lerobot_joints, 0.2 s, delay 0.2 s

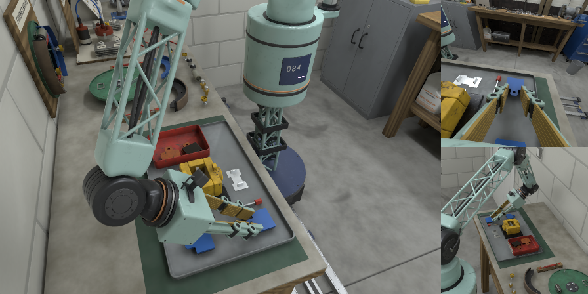R joints 47 71 72 32 80 25, 676 -434 33, -1 77 -64, 100 1 0, 36. Torso joints 252. Base. Camera 1028 -633 637, -69 25 -68, 34 94 1
{"j1.pos": 46.9, "j2.pos": 71.3, "j3.pos": 71.5, "j4.pos": 31.7, "j5.pos": 80.4, "j6.pos": 24.6, "grip.pos": 20, "t1.pos": 252.2, "forward.pos": 0.0, "left.pos": 0.0, "turn_left.pos": 0.0}

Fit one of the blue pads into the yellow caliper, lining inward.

{"j1.pos": 46.9, "j2.pos": 71.2, "j3.pos": 71.6, "j4.pos": 31.7, "j5.pos": 80.3, "j6.pos": 24.6, "grip.pos": 0, "t1.pos": 252.2, "forward.pos": -0.1, "left.pos": 0.0, "turn_left.pos": 0.0}
